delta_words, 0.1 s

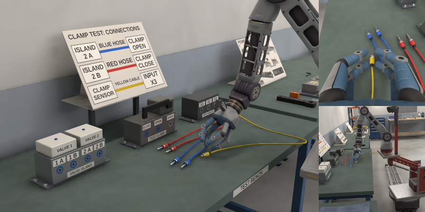R 180 568 1350, -59 66 -46, -63 -1 78, 15, tips 18 -15 147, 18 15 146, -18 16 147, -18 -15 147. Base. Camera 620, 0 31 95, 100 -1 0

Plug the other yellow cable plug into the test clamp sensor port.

R down 8 cw 1t500500500i500500500m500500500r500499500 B500500500
